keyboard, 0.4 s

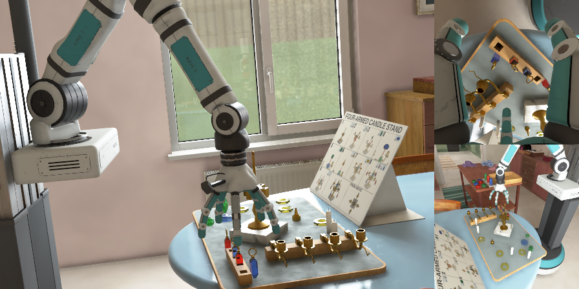R 15 405 1201, 0 100 0, 7 0 100, 158, tips 0 -88 147, 83 -27 147, 51 71 147, -51 71 147, -83 -27 147. Base. Camera 543, -2 17 99, 100 9 0

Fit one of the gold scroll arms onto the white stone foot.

> d30 f5 w5 i1 e25 x28 thumb 0 12 0 index -13 4 0 middle -8 -11 0 ring 8 -12 0 little 13 4 0
